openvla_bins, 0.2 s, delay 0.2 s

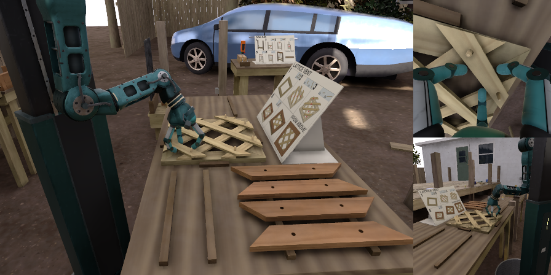R -85 32 921, 0 90 43, -98 -10 20, 60, tips 0 -39 143, 34 19 144, -32 18 145. Base. Camera 1321, -1 -90 -45

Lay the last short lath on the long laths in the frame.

128 126 127 128 128 128 113 128 128 130 128 128 128 128 128 128 128 128 128
